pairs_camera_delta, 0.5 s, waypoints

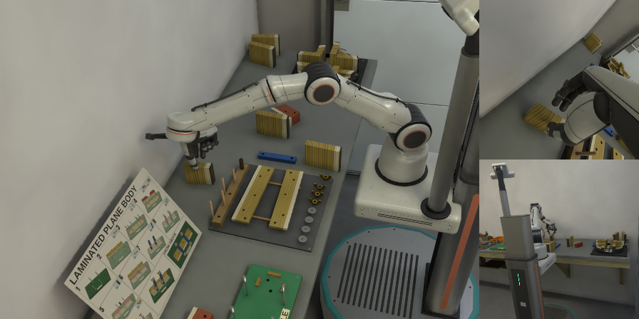R -144 0 1789, 10 73 68, 15 -69 71, 36, tips 21 38 177, 33 95 178, 9 95 178, -14 57 94, -30 56 85. Base. Camera 2164, -9 -73 -68

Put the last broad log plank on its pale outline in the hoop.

position x=+2 y=+14 z=+13 rotation rx=-0.4 ry=-0.1 rz=+0.1 grip=+1 thumb thumb_x=+0 thumb_y=+0 thumb_z=+0 ring ring_x=+0 ring_y=+0 ring_z=+0 little little_x=+0 little_y=+0 little_z=+0 | base forward=+0 left=+0 turn_left=+0.0
